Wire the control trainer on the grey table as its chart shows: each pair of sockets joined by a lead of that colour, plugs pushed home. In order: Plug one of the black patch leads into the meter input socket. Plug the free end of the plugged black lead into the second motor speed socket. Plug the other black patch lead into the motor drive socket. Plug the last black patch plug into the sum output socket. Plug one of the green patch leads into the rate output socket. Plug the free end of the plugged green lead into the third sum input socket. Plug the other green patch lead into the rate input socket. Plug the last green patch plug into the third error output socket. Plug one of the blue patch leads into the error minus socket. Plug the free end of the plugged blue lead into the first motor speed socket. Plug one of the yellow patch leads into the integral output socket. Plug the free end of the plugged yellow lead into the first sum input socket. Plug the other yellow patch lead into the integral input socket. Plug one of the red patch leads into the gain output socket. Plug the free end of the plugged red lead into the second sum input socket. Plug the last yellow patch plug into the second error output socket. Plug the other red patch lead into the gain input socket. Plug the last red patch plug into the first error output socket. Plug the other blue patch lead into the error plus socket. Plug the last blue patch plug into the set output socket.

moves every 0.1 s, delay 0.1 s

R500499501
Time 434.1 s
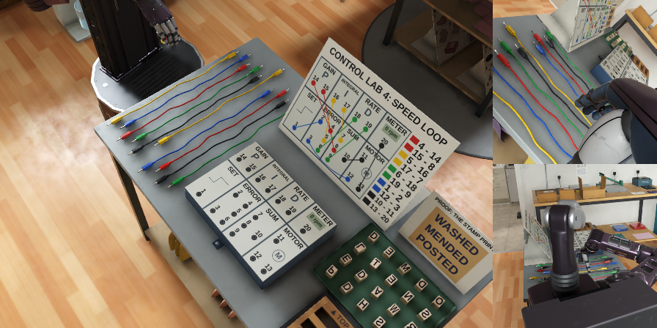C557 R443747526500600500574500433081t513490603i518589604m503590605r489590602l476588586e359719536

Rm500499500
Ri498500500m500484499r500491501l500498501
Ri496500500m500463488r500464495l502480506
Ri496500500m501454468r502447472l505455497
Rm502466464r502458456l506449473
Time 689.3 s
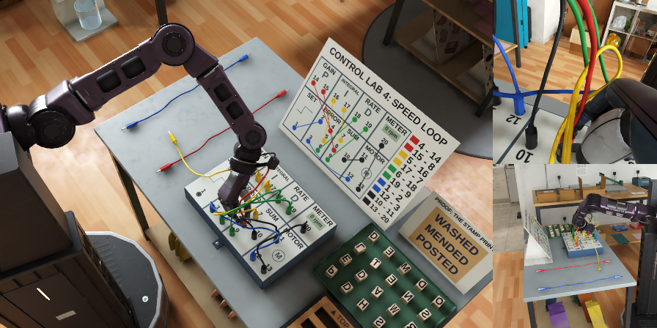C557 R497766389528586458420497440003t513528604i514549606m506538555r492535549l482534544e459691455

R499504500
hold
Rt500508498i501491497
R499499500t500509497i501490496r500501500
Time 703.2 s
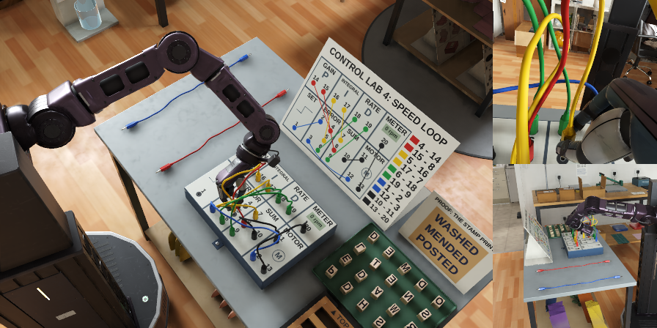C557 R491766397508585448404492473002t513529605i513549606m506537555r492535549l482534544e461695454

R500505500
R499505500
R499504500
Rt500509497
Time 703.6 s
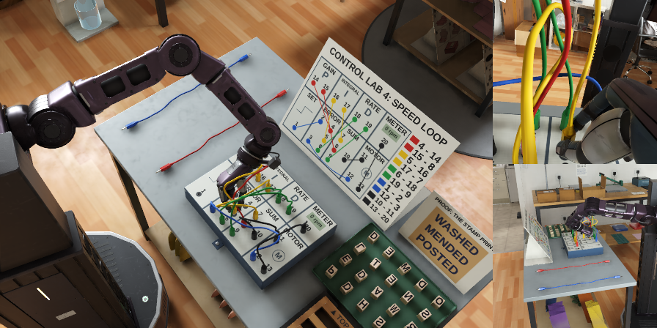C557 R492768397508585448404492473002t514529605i513549606m506537555r492535549l482534544e462696453

R499499500t500510497i502490497
Rt500511497i502489497m500500499r500500499l501501500
Rl500501499
Rm500500498
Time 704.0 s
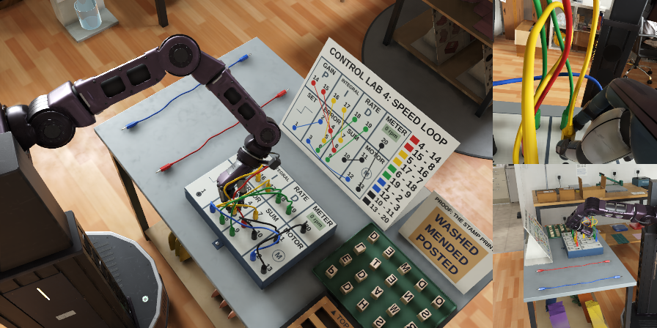C557 R492768397508585448404492473001t514530605i513550606m506537555r492535548l482535544e462696453

hold
hold
R499501501501500500500t499508497i501490497r500501499
R499502501502500500500t500513495i502485495m500500501r500501500
R499503501503500501500t501519492i504479491
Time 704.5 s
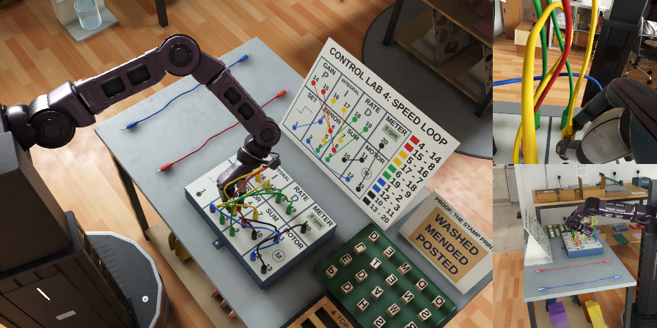C557 R492768397508585448404492473001t514530605i513550607m506537553r492536548l481535543e462696453

R500504501503500501500t502526488i506472486l501500500
R501506501t502529485i507469483m500500499
R502509501t503533482i508466480r500500499
R503510502501500500500t504535479i509463476
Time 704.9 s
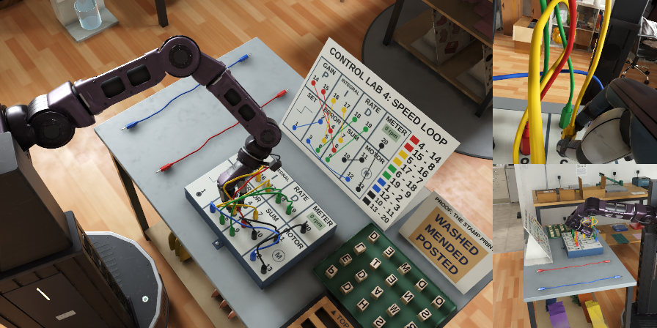C557 R492769397507587451404492473000t514531604i513549606m506537554r492536548l482535543e463697453

R503511502t505538476i510460472
R503513502t504537476
R503512502t502533479i510457470
R501508501t500528482i511453468
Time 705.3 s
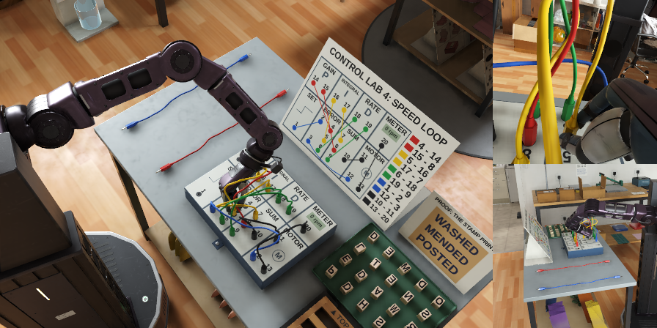C557 R493772397507587452404492473000t516537602i512554607m506537553r492536547l482535543e463700452

Rt500526484i512452467
Ri511451466
hold
hold
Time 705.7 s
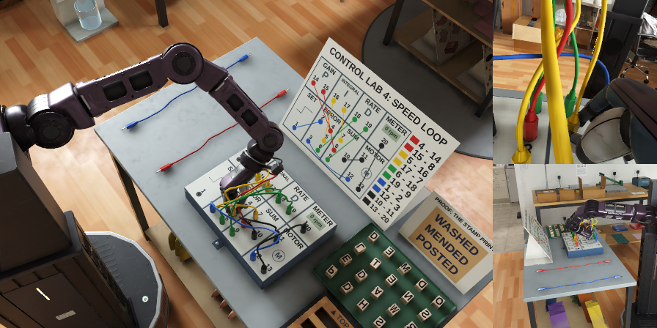C557 R493773397506587451404492473000t517538602i512555607m506537553r492536547l482535543e464701451

R499503500t499514493i505471489
R497501500t500501500i499500500
R495500499t500498500i500503500
R494499499t500497499i500505499
Rt498491500i500507499m500500502r500500501l500500501
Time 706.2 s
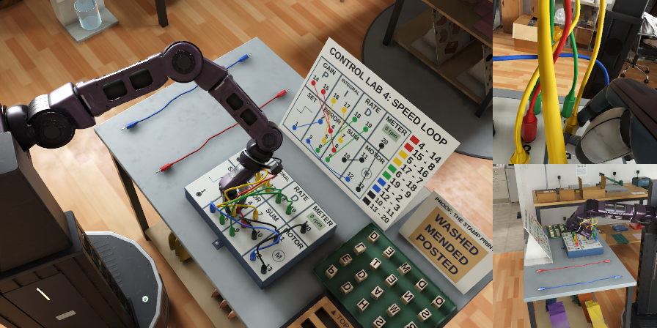C557 R493773397507587452404492473000t517535603i512556607m506537553r492536547l482535543e463699452

Rt497489501i500502499m500500505r500500503l500499503
Rt495489501i500499499r500499504l500499502
Rt497494501i500497499m499500505r500498506l500499504
Rt498498501i500498500m499500504
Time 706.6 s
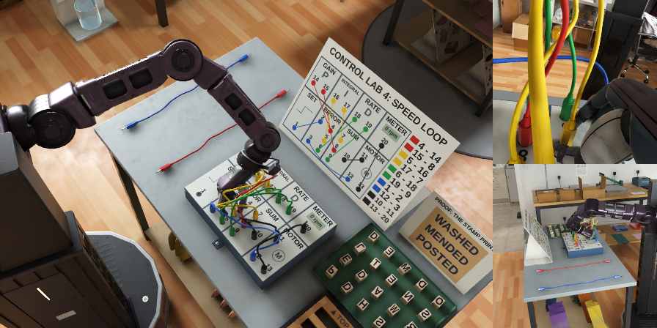C557 R492773397507587452404492473013t514523604i512560605m506537557r492536550l482534545e463699452

R497496503501500499500m500500502r500499503
R495490509502500497500i500499500m500500502l500500501
R489484520506502495500r500500501l500500501
R480480532510505494500i500499500
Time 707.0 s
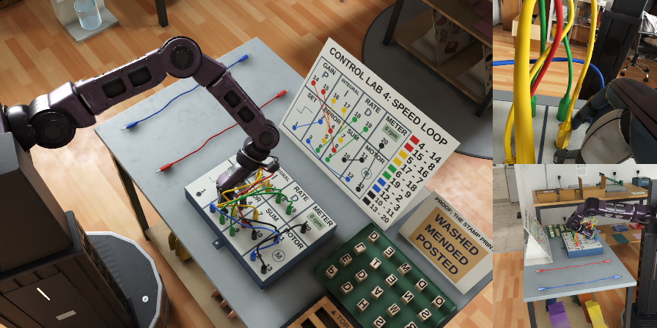C557 R491771399508588453404495473014t512521605i512558605m505537560r492534555l482534548e462696453

R471481542514509494500m500500501l501499502
R463486548517513495500
R463491551519517496500m500500501
R467494552522519496500
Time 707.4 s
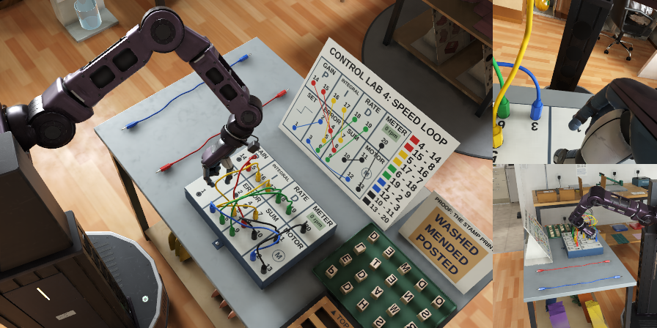C557 R481764415512594468402508484014t512521605i513558605m505537562r492534555l482533550e453678456

R478494553525520494500
R493491553527520492500
R509488553527520491500
R523487552527520491500e503489476
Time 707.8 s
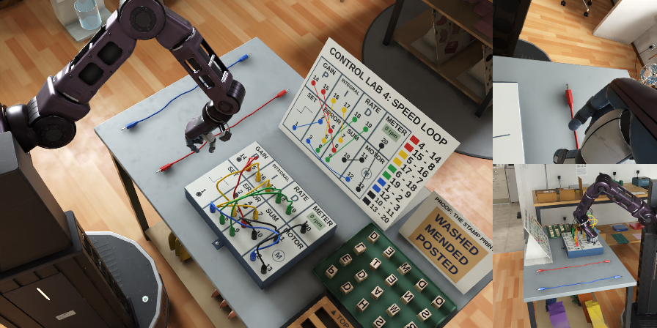C557 R473761438517598497403517515014t512521605i513558605m505537562r492534555l482533550e447664451

R534488551526519491500
R541489549524518491500
R544491548523517491500
R546494548522516491500
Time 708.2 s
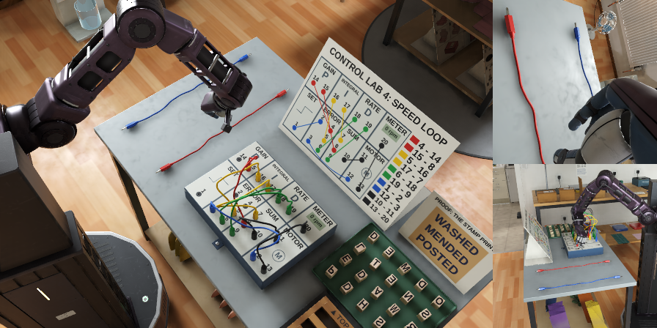C557 R486756459533592524413519546014t512521605i513558605m505537562r492534555l482533550e449662442

R545498548520515492500
R545503549519514492500e522530498
R543510550517513493500
R539519548515511493500
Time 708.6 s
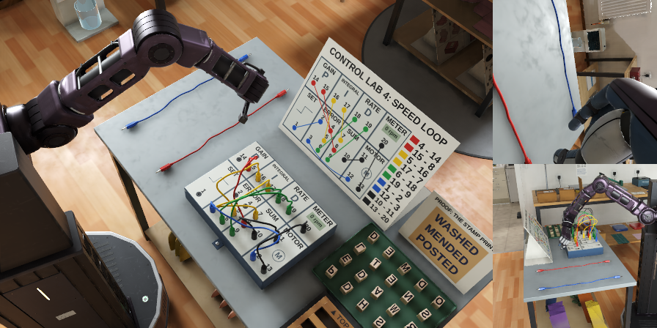C557 R506755479549578539428512568014t512521605i513558605m505537562r492534555l482533550e457670437

R533527542513509494500
R525533534509507496500
R516533523505504497500
R508526513
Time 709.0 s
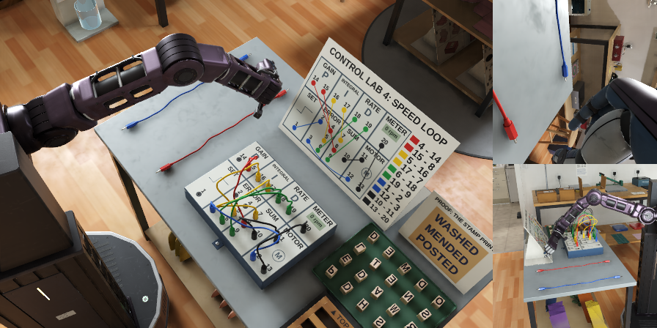C557 R522766497560567544438504579014t512521605i513558605m505537562r492534555l482533550e466693442

R503516506
hold
hold
hold
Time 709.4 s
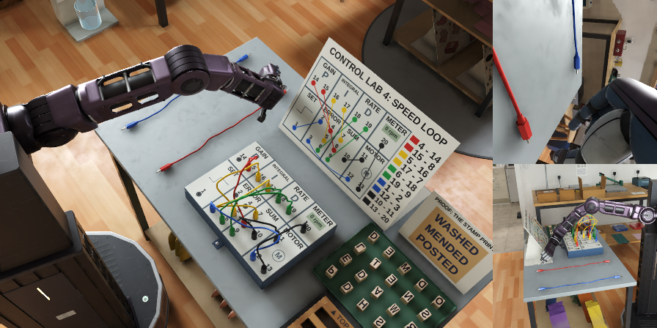C557 R524772500561566544439504579014t512521605i513558605m505537562r492534555l482533550e466698443

R500506502501500498500t500501500i500499500
R501514504502500497500t501506499i501494499m500500499r500500499l500500499
R501524505504500496500t500502500i500498500m500500501r500499500
R502528505505499495500
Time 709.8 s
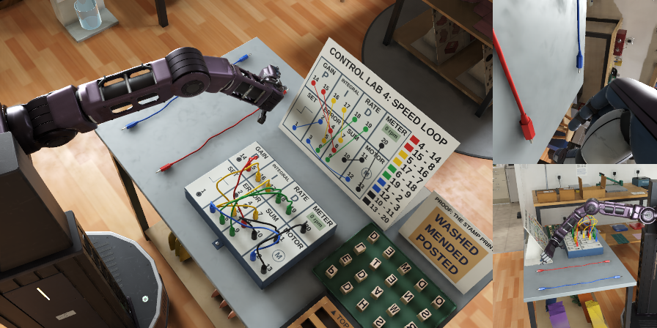C557 R525775500562564545439504579011t513523604i513556605m505537562r492534555l482533550e467701444

R501526504504499495500m500500501r500500501
R499520502l500500501
R498513500
R498507500
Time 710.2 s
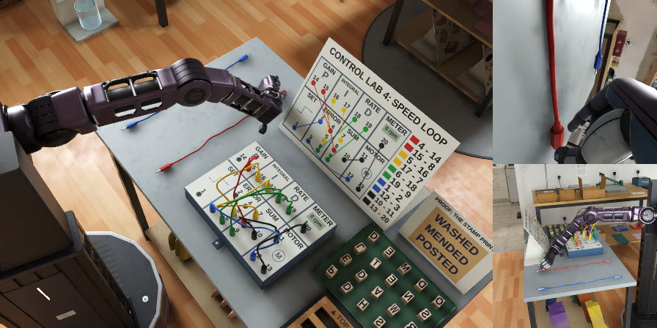C557 R526785502565558549438503578010t512523605i513555605m505537563r492534556l482533550e466712447

R499503500
R499501500500500499500
hold
hold
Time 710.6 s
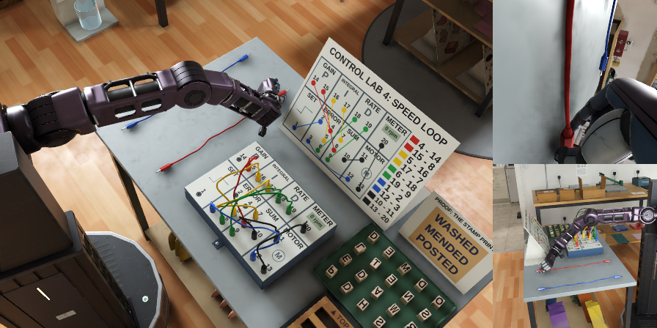C557 R526787502566557549438504578010t512523605i512556605m505537563r492534556l482533550e466714448

R499499499
R498498498
R498499497
R498500497
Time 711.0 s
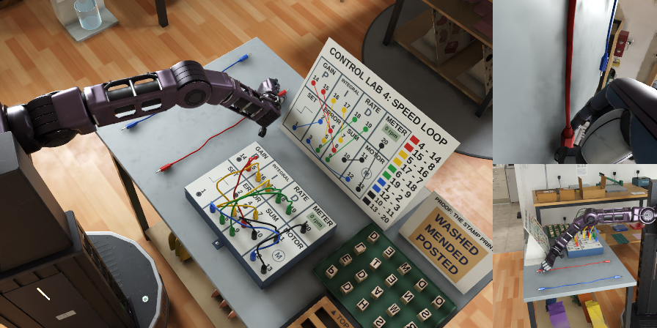C557 R526787502566557549438504578010t512523605i513556606m505537563r492534556l482533550e466714447

hold
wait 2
Rt500506500i501494500
hold
Rt500506500i501493500
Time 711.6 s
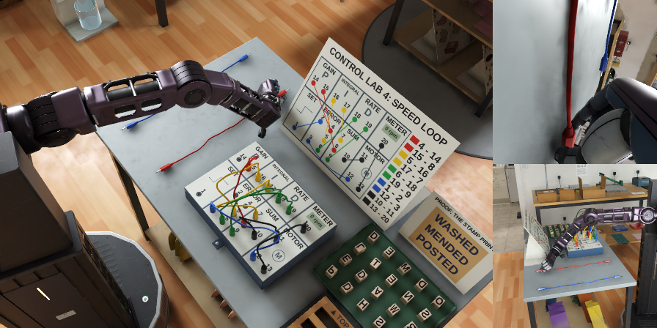C557 R525787501566557549438503579009t512525605i512556606m505537563r492534556l482533550e466714447

Rt500505500i501492500
Rt500502499i501495498
Rt501507497i502490496m500500498r500500498l500500499
Rt502513495i503486494m500500497l500500498
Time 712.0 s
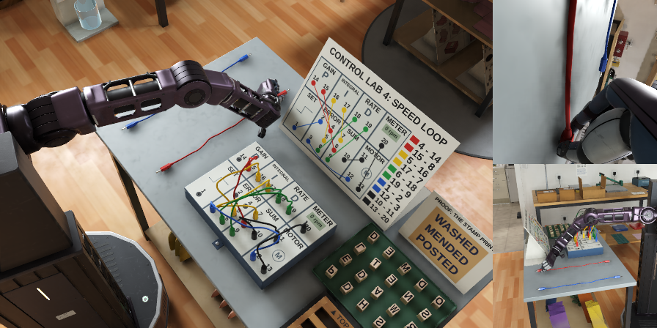C557 R525787501566557549438503578003t512529605i513552607m505537563r492534556l482533550e466714447

Rt502515495i503485495r500500497l501500498
Rt501514495i502486495m500500497l501500498
Rr500500498l501500498
Rm500500497r500500498l500500498
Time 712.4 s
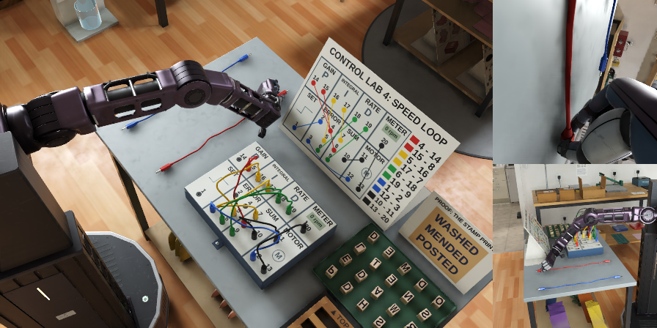C557 R525787501566557549438503579001t513530604i513550606m505537560r492534553l483533548e466714447

Rt501512496r500500498l500500498
hold
Rm500500497r500500498l500500498
R498496499499500500500
R498491499498499500500r500500498l500501498
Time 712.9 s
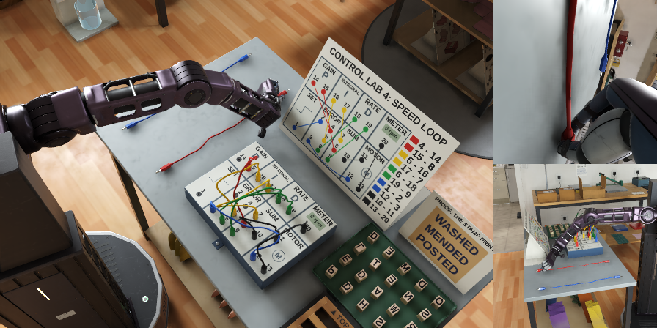C557 R525787501566557549438504578001t513530604i513550605m506537555r492534550l482533545e466713447

R496485498496497500500t501511496i502488496m500501498r500501498
R494481497493494501500t500507498i501492498
R492476495490492501500t500506498i501493498l500501500
R491474494488490501500m500500501r499501500
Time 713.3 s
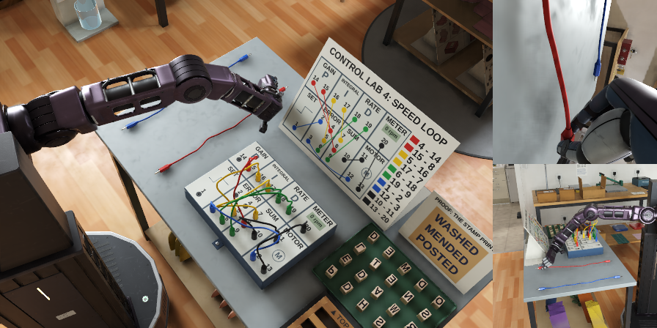C557 R524781500562561548434509574002t513530604i513551606m506538553r492534548l482534543e467707445

R489472492486488502500t500508497i501491497
R488470490483487502500t501510497i502490497r499501500
R485470487481486501500t501511496i502489496m500500499r500501499
R483473486479485500500t501512496i502488496l500501499
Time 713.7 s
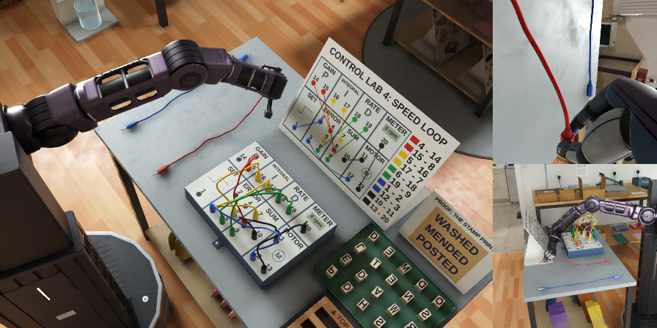C557 R519770496553572544422522559002t513529604i513550606m506538554r491535548l482534544e465695444

R483476484479484499500t501514495i502487495
R483479482479484499500
R482482480479485498500
R482484479480486497500
